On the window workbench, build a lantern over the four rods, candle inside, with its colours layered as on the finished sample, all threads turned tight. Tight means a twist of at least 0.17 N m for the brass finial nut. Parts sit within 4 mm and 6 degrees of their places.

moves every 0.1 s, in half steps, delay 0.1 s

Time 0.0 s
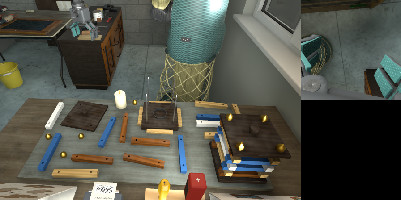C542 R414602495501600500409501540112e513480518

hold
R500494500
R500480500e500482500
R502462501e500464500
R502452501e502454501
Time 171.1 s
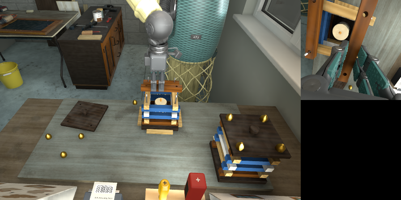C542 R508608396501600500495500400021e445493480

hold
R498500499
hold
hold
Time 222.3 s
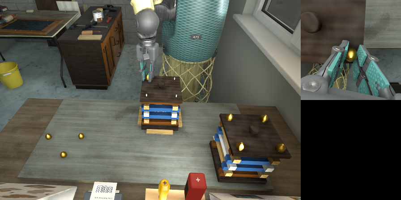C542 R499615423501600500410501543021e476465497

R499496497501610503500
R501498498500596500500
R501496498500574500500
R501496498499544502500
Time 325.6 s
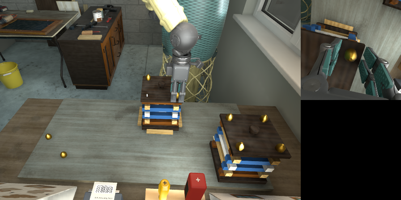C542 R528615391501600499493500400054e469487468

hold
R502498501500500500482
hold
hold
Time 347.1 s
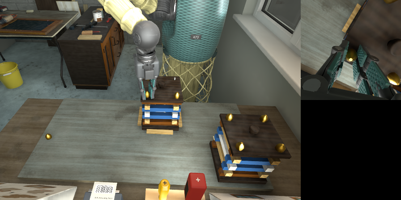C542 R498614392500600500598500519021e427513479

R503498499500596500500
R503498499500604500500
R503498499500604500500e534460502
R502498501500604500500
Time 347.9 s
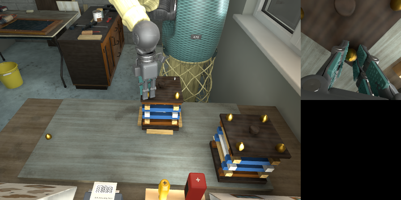C542 R498614392501600500527499404021e441497479

R500498500502604501500e562452499
R500498500502604501500
R500498500502604501500
R500498500502602501500e576456496
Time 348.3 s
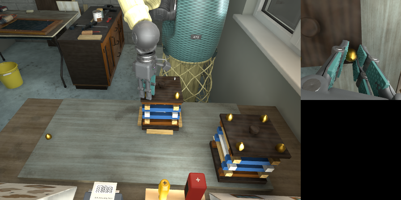C542 R498614392501600500460500408021e454486479

R500498500502604501500
R500498500501604503500
R500498500501604503500e586466495
R500496500499604502500
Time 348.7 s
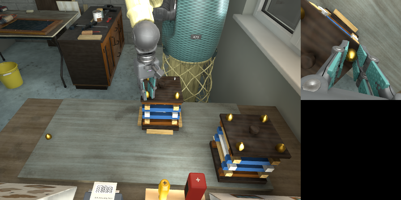C542 R498614392501600500404501472021e472477478

R500496500499602502500
R500496500502602501500
R500496500502604501500
R500496500501604503500
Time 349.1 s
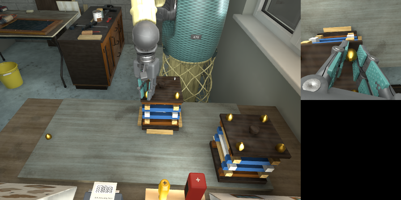C542 R498614392501600500412501548021e489472477

R500496500501600503500
R500496500499582502500
R500496500499560502500e554498494
R500496500501534503500
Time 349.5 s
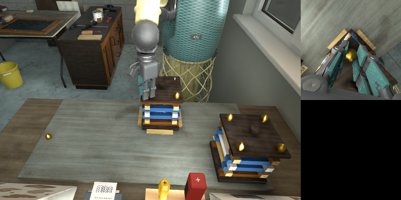C542 R498614392501600500461501592021e508470475

hold
hold
R501496498500476500510
R500496500500450500509
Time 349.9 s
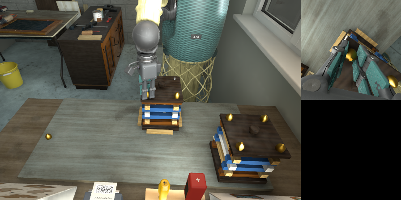C542 R498614392500600500469500595021e512470475

R499498502500422500500
R499502502502404501500
R502502501502398501500e409512509
R503500499500396500500
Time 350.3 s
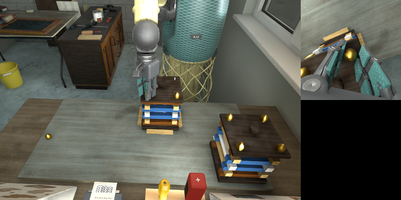C542 R498614392500600500426500567030e499471476

R502500501500396500500
R502500501500398500500
R502500501500398500500
R500500500500396500500
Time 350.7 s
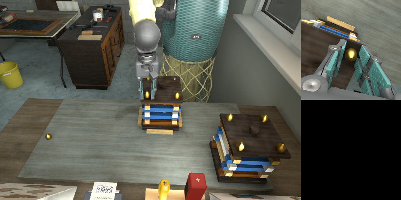C542 R498614392500600500401500486030e480475478

R500500500500396500500e410538505
R502500501500398500500
R502500501500398500500
R502500501500396500500
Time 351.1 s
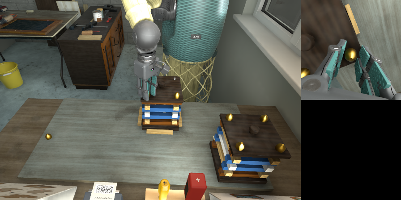C542 R498614392500600500439500421030e461482479

R502500501500396500500e426552501
R500500500500398500500
R500502500500398500500
R503500499500396500500
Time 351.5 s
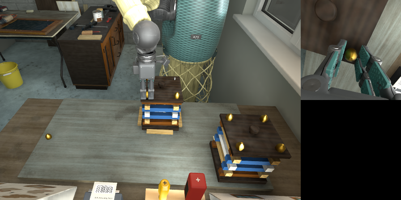C542 R498614392500600500513500401030e446492479

R504500500500396500500e447552498
R502500501500396500500
R499502502501396498500
R502500501501398498500
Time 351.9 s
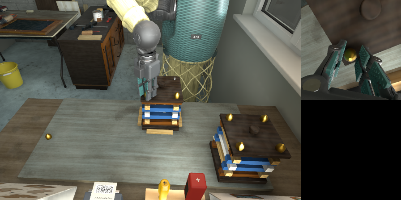C542 R498614392500600500579500439030e435503479

R503500499500398500500e466542498
R502500501500400500500
R500500500500416500500
R500500500500442500470
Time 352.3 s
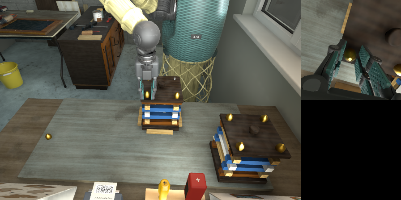C542 R498614392500600500600500509030e428511478

R502500501500490500500e494508501
R503500502500536500500e506492501
R502500501500572500500
R502500501500594500500e525464502
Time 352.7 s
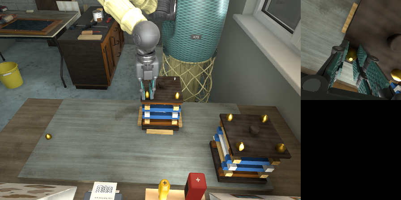C542 R498614392500600500600500506021e427513478

R502500501500604500500
R502500501500606500500e535460501
R502500501500604500500
R502500501500604500500
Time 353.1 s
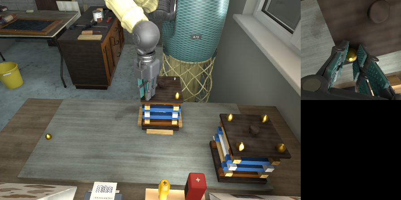C542 R498614392501600500576499435021e433505479

R502500501502604501500e545454500
R502500501502604501500
R502498501502604501500
R502498501502604501500e560452498
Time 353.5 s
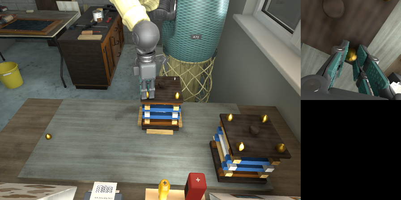C542 R498614392501600500508499400021e443495479

R502498501502604501500
R502498501500604500500
R502498501500604500500
R500498500502604501500e579460495
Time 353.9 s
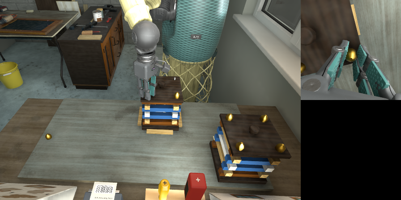C542 R498614392501600499436500424021e457484479

R500498500502604501500
R500498500502602501500
R500498500500602500500
R500498500500604500500e590474493
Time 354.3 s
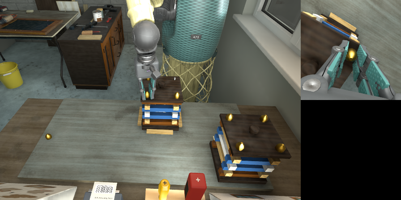C542 R498614392501600500400501491021e474476478

R500498500502604501500
R500498500502604501500e591482491
R500498500501602503500
R500496500501600503500
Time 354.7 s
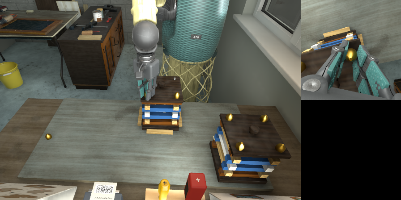C542 R498614392501600500423501564021e493472477

R501496498502584501500
R501496498502562501500
R500496500499532502500
R500496500499510502500
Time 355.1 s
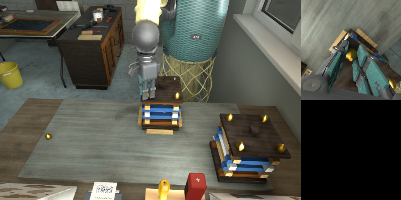C542 R498614392501600500469500595021e509471475

hold
hold
R500496500500476500510e472500504
R500496500500448500509
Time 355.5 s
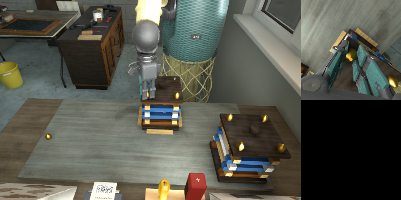C542 R498614392500600500469500595021e511470475

R500498500500424500500
R500502500500406500500
R500502500500398500500
R502500501500396500500e406516510
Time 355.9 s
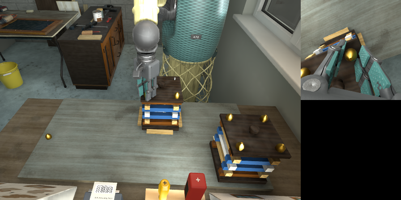C542 R498614392501600500426501568030e498471476

R502500501500396500500
R502500501500396500500
R500500500500398500500e411530506
R500500500500398500500
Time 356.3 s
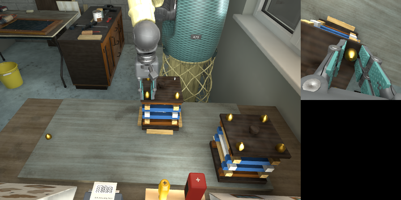C542 R498614392501600500401501486030e478475478

R500500500500398500500
R502500501500396500500e417542505
R502500501500396500500
R502500501500396500500
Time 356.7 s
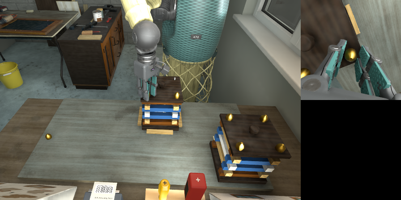C542 R498614392500600500440500420030e460483479

R502500501500398500500e432548502
R502500501500398500500
R502502501500396500500
R502500501500396500500
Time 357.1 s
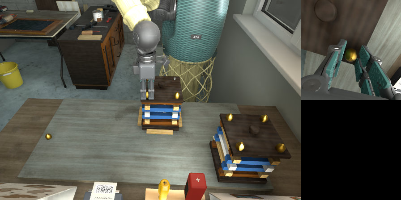C542 R498614392500600500513500401030e445493479

R502500501500396500500e448550500
R502500501500398500500
R500502500501398498500
R501502498501396498500
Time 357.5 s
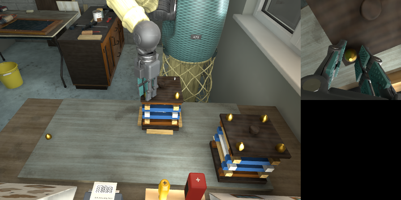C542 R498614392500600500579500438030e435503479

R503500499498396499500e466544498
R502500501498400499500
R501500503500416500500
R500500500500442500470e484522499
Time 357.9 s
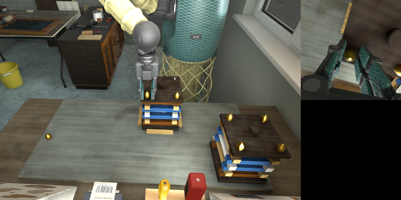C542 R498614392500600500600500509030e428512478

R503498499500490500500
R502500501500536500500
R503498502500574500500e518476502
R502498501500598500500
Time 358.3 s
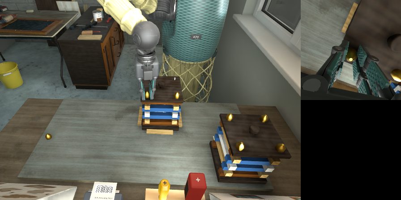C542 R498614392500600500600500506021e427513478

R502498501500608500500
R502498501500610500500e535458501
R502498501500608500500
R502498501500608500500
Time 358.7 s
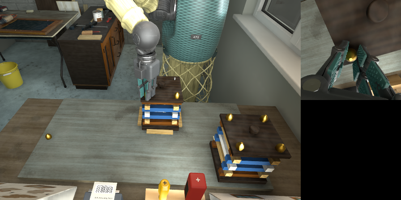C542 R498614392500600499574499433021e433505479

R502498501502610501500e548452499
R502498501502608501500
R502498501500608500500
R502498501500608500500
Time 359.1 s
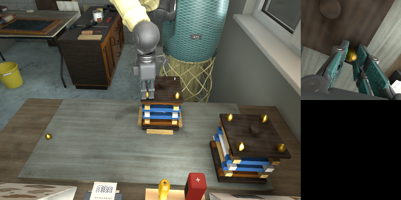C542 R498614392500600499502499400021e443495479

R502498501502608501500e568452498
R502498501502608501500
R502498501502608501500
R500498500500608500500
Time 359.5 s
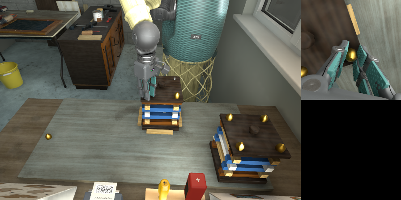C542 R498614392501600500429500430021e458484479

R500498500500608500500e583462495
R500498500502608501500
R500496500502608501500
R500496500500608500500
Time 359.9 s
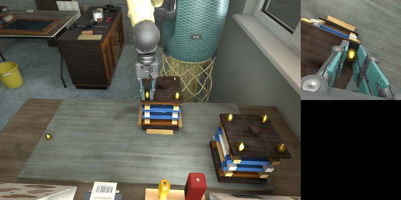C542 R498614392501600500400501493021e476476478

R500496500500608500500e591478491
R500496500502608501500
R500496500502608501500
R500496500501604503500e592494492
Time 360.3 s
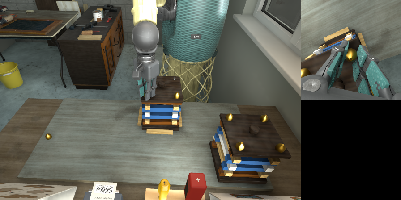C542 R498615392501600500434501575021e496471476

R500496500501584503500
R500496500499562502500
R500496500500534500500
hold
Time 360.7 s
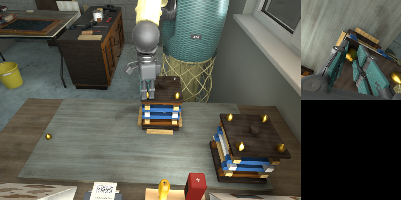C542 R498615392501600500486500599021e511471475

hold
R500496500500476500510
R500496500500450500509
R500496500500422500500
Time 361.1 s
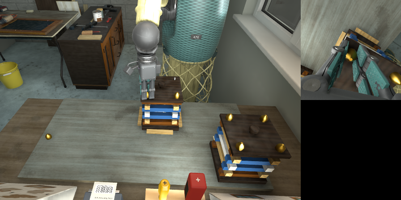C542 R498614392501600500476500597026e511471475

R500500500502402501500
R500502500500394500500
R502502501500392500500e404514510
R502500501500392500500
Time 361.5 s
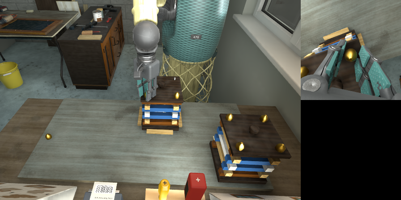C542 R498614392500600500423500564030e495471477

R502500501500392500500
R502500501500392500500
R502500501500394500500e406534507
R500500500500394500500
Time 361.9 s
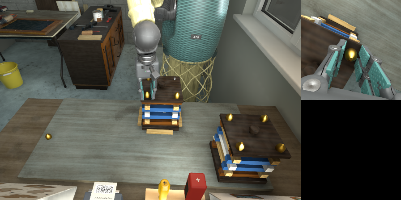C542 R498614392500600500402500478030e475476478

R500500500500392500500
R502500501500392500500
R502500501500394500500e420550504
R502502501500394500500
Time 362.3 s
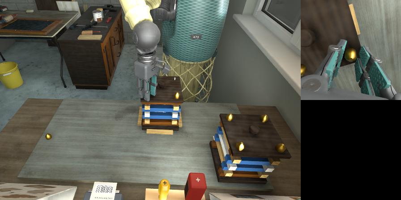C542 R498614392500600500448500414030e457485479

R500500500500392500500
R502500501500392500500
R502500501500392500500e443552500
R502500501500392500500
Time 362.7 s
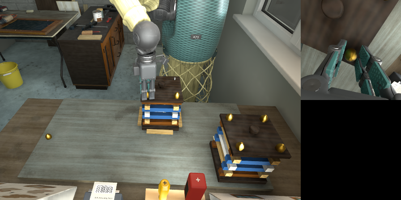C542 R498614392500600500527500404030e443495479

R500502500501392498500
R503500499500392500500e459548498
R503500499500392500500
R502500501500392500500
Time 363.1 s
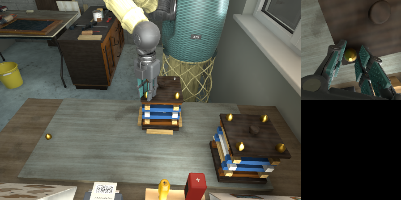C542 R498614392500600500588500453030e432506479

R502500501500396500500e469540500
R502500501500414500500
R500500500500442500470
R502500501500490500500
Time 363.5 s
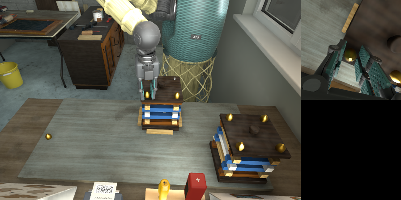C542 R498614392500600500599500515030e426514478

R502498501500536500500
R502498501500572500500e513478501
R502498501500592500500
R502498501500600500500
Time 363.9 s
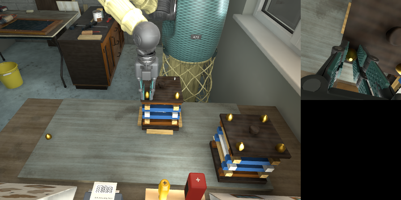C542 R498614392500600500599500489021e428513478

R502498501500600500500e529462502
R502498501500600500500
R502498501500600500500
R502498501500600500500e538458503
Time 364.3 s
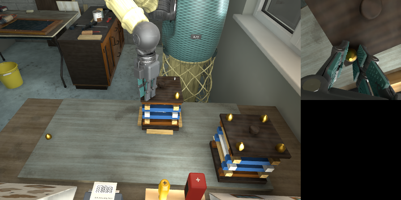C542 R498614392500600500565500424021e434504479

R502498501500600500500
R502498501500600500500
R502498501500600500500e552454500
R502498501500600500500
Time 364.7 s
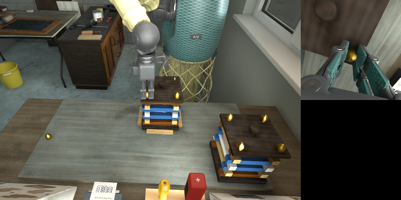C542 R498614392501600500495500400021e443495479

R502498501502600501500
R502498501502600501500e568456498
R502498501502600501500
R500498500500600500500
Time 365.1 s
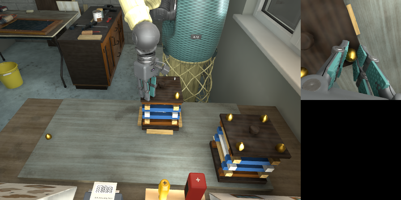C542 R498615392501600500428500430021e456485479

R500496500500600500500
R500496500502600501500e581466494
R500496500502598501500
R500496500502582501500
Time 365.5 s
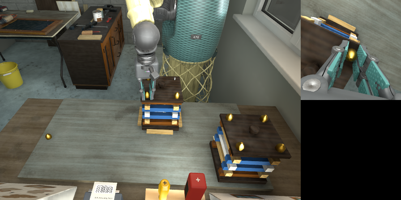C542 R498615392501600500401501489021e473477478

R500496500501560503500
R500496500499532502500
R500496500499512502500
hold
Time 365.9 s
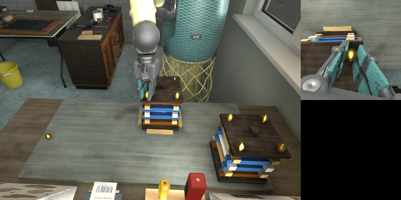C542 R498615392501600500406501535021e485473477

hold
R500496500500476500510e473506502
R500496500500448500509
R500498500500424500500
